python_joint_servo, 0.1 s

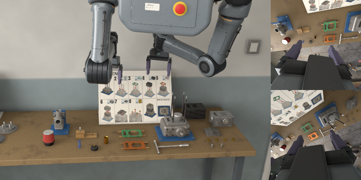R joints 16 -6 -53 89 35 -107 19, 389 67 333, 0 0 -100, 0 -100 0, 94. L joints -28 -4 8 128 4 -100 -12, 266 290 312, 0 0 -100, 0 -100 0, 94. Torso joints 757. Base. Camera -1291 -151 927, 91 18 -38, 21 -98 3
right.servo_j([0.279, -0.100, -0.929, 1.561, 0.615, -1.859, 0.327])
right.gripper.move(0.094)
left.servo_j([-0.487, -0.062, 0.142, 2.241, 0.061, -1.752, -0.215])
left.gripper.move(0.094)
torso.move(0.757)
base.move(0.000, 0.000, 0.000)

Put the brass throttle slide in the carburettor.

right.servo_j([0.277, -0.097, -0.933, 1.565, 0.616, -1.860, 0.330])
left.servo_j([-0.492, -0.065, 0.142, 2.244, 0.061, -1.749, -0.216])
base.move(0.013, 0.007, -0.020)
